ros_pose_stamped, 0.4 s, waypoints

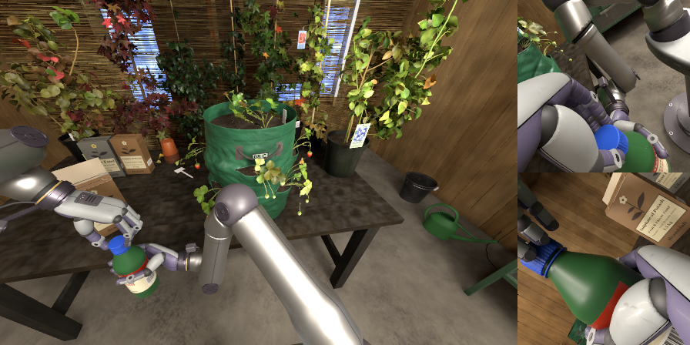R 421 217 148, -37 91 18, 93 37 3, 42, tips 18 25 135, 26 88 137, 5 79 137, -15 82 133. L 437 182 252, -5 5 -100, 17 98 5, 30, tips 21 -27 137, 24 -74 138, 6 -73 137, -13 -68 134. Camera 50 -36 660, 74 -33 -59, -41 -91 0
right_pose: {position: {x: 0.4207, y: 0.2169, z: 0.1481}, orientation: {x: -0.348, y: -0.535, z: -0.438, w: 0.633}}
right_gripper: {position: 0.0416}
right_thumb: {thumb_x: 0.0177, thumb_y: 0.0253, thumb_z: 0.1347}
right_index: {index_x: 0.0258, index_y: 0.0876, index_z: 0.1367}
right_middle: {middle_x: 0.0055, middle_y: 0.0792, middle_z: 0.1371}
right_ring: {ring_x: -0.0146, ring_y: 0.0818, ring_z: 0.1332}
left_pose: {position: {x: 0.4370, y: 0.1819, z: 0.2516}, orientation: {x: -0.085, y: -0.996, z: -0.025, w: 0.028}}
left_gripper: {position: 0.0301}
left_thumb: {thumb_x: 0.0207, thumb_y: -0.0268, thumb_z: 0.1369}
left_index: {index_x: 0.0245, index_y: -0.0736, index_z: 0.1383}
left_middle: {middle_x: 0.0055, middle_y: -0.0731, middle_z: 0.1369}
left_ring: {ring_x: -0.0133, ring_y: -0.0682, ring_z: 0.1340}

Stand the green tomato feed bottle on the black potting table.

right_pose: {position: {x: 0.4203, y: 0.2168, z: 0.1486}, orientation: {x: -0.345, y: -0.539, z: -0.435, w: 0.634}}
right_gripper: {position: 0.0268}
right_thumb: {thumb_x: 0.0214, thumb_y: 0.0567, thumb_z: 0.1265}
right_index: {index_x: 0.0239, index_y: 0.0663, index_z: 0.1339}
right_middle: {middle_x: 0.0055, middle_y: 0.0706, middle_z: 0.1346}
right_ring: {ring_x: -0.0146, ring_y: 0.0760, ring_z: 0.1322}
left_pose: {position: {x: 0.4372, y: 0.1819, z: 0.2508}, orientation: {x: -0.121, y: -0.992, z: -0.026, w: 0.027}}
left_gripper: {position: 0.0148}
left_thumb: {thumb_x: 0.0126, thumb_y: -0.0618, thumb_z: 0.1239}
left_index: {index_x: 0.0225, index_y: -0.0496, index_z: 0.1296}
left_middle: {middle_x: 0.0055, middle_y: -0.0616, middle_z: 0.1321}
left_ring: {ring_x: -0.0138, ring_y: -0.0689, ring_z: 0.1340}
